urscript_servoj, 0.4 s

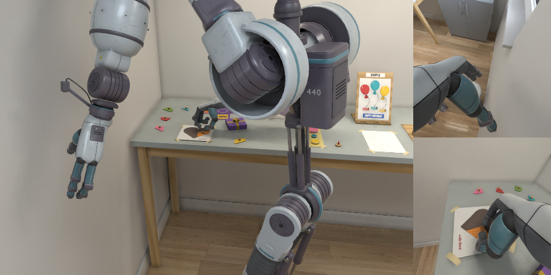R joints 21 63 -37 112 50 -40 47, 567 -287 27, -2 40 -92, 100 2 -1, 6, tips 24 39 133, 26 77 135, 9 54 93. L joints 146 -7 142 143 147 8 170, 365 513 272, 58 18 -80, 75 -51 42, 119, tips 21 14 152, 30 -130 154, 6 -130 154. Torso joints 568. Base. Camera -440 938 788, 56 -69 -45, -79 -62 -2
servoj([0.3604, 1.0995, -0.6491, 1.9492, 0.8746, -0.6957, 0.8210]) # right
rq_move(241) # right
set_thumb([0.024, 0.039, 0.133]) # right
set_index([0.026, 0.077, 0.135]) # right
set_middle([0.009, 0.054, 0.093]) # right
servoj([2.5456, -0.1263, 2.4837, 2.4873, 2.5723, 0.1329, 2.9606]) # left
rq_move(0) # left
set_thumb([0.021, 0.014, 0.152]) # left
set_index([0.030, -0.130, 0.154]) # left
set_middle([0.006, -0.130, 0.154]) # left
set_torso([0.568])
set_base([0.000, 0.000, 0.0000])

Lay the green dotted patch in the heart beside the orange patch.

servoj([0.3948, 1.0761, -0.5653, 1.9417, 0.7957, -0.8142, 1.0082]) # right
set_thumb([0.025, 0.039, 0.133]) # right
set_middle([0.009, 0.054, 0.092]) # right
servoj([2.5452, -0.1265, 2.4850, 2.4861, 2.5727, 0.1310, 2.9612]) # left
set_base([0.000, 0.000, 0.0001])
